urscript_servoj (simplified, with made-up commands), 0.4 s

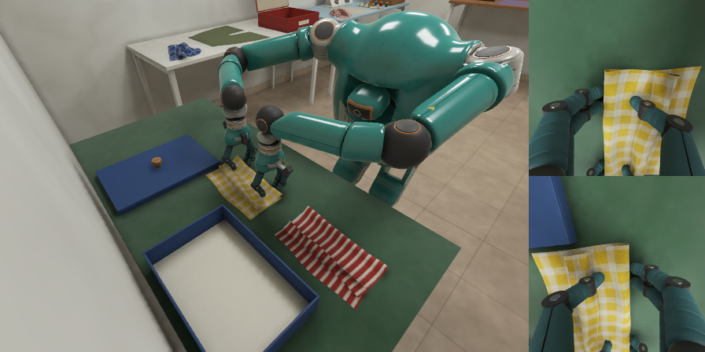R joints 69 66 -52 110 77 -90 -118, 459 -238 817, 0 1 -100, -100 8 0, 35, tips 0 -26 145, 12 26 147, -12 26 147. L joints 99 21 -76 79 -100 85 74, 471 -77 817, 1 0 -100, 100 -8 1, 36, tips 0 27 145, 12 -26 146, -12 -26 146. Torso joints 431. Base. Camera 860 352 1375, -49 -57 -66, -75 67 -2
right: servoj([1.2014, 1.1466, -0.9020, 1.9281, 1.3394, -1.5679, -2.0653])
right: rq_move(184)
right: set_thumb([0.000, -0.026, 0.145])
right: set_index([0.012, 0.026, 0.147])
right: set_middle([-0.012, 0.026, 0.147])
left: servoj([1.7297, 0.3597, -1.3221, 1.3800, -1.7420, 1.4839, 1.2972])
left: rq_move(182)
left: set_thumb([0.000, 0.027, 0.145])
left: set_index([0.012, -0.026, 0.146])
left: set_middle([-0.012, -0.026, 0.146])
set_torso([0.431])
set_base([0.000, 0.000, 0.0000])

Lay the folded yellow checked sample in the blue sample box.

right: servoj([1.2035, 1.1422, -0.9036, 1.9103, 1.3396, -1.5647, -2.0779])
right: rq_move(204)
right: set_thumb([0.000, -0.021, 0.146])
right: set_index([0.012, 0.020, 0.147])
right: set_middle([-0.012, 0.020, 0.147])
left: servoj([1.7305, 0.3530, -1.3231, 1.3553, -1.7397, 1.4818, 1.2791])
left: rq_move(201)
left: set_thumb([0.000, 0.022, 0.145])
left: set_index([0.012, -0.021, 0.146])
left: set_middle([-0.012, -0.020, 0.147])
